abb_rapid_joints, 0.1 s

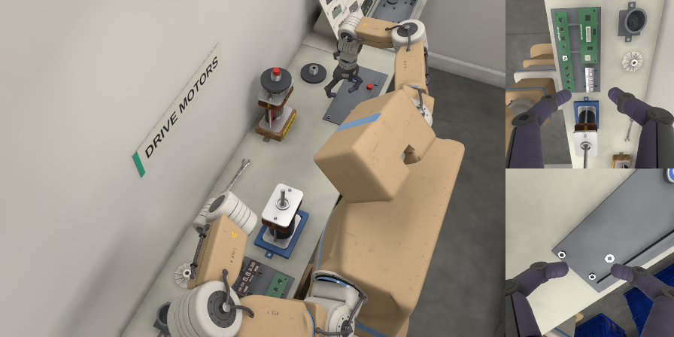R joints 113 79 -132 74 -71 11 -140, 287 -626 86, 0 2 -100, -70 -71 -1, 47, tips 0 -32 130, 0 32 131. L joints 144 32 -112 126 -69 40 4, 296 216 316, 0 0 -100, 100 1 0, 46, tips 0 31 146, 0 -31 146. Torso joints 488. Base. Camera 3 563 1388, 28 -49 -83, -89 -45 -4
T_ROB_R: MoveAbsJ [113.0,79.0,-132.0,73.8,-71.2,10.6,-140.3], vmax, fine, tool0;
T_ROB_R: g_MoveTo 47.3;
T_ROB_R: Set_thumb [0.0,-32.2,130.1];
T_ROB_R: Set_index [0.0,31.7,131.1];
T_ROB_L: MoveAbsJ [144.2,31.6,-112.2,126.5,-68.8,39.6,4.3], vmax, fine, tool0;
T_ROB_L: g_MoveTo 46.0;
T_ROB_L: Set_thumb [0.0,31.5,145.7];
T_ROB_L: Set_index [0.0,-31.1,146.4];
Set_torso [488.1];
Set_base [0.0,0.0,0.0];

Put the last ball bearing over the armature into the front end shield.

T_ROB_R: MoveAbsJ [108.4,75.2,-133.4,62.1,-67.4,16.4,-146.7], vmax, fine, tool0;
T_ROB_R: g_MoveTo 47.2;
T_ROB_R: Set_thumb [0.0,-33.0,130.1];
T_ROB_R: Set_index [0.0,31.8,130.9];
T_ROB_L: MoveAbsJ [144.2,31.7,-112.2,126.5,-68.8,39.6,4.3], vmax, fine, tool0;
T_ROB_L: g_MoveTo 46.1;
T_ROB_L: Set_index [0.0,-31.2,146.3];
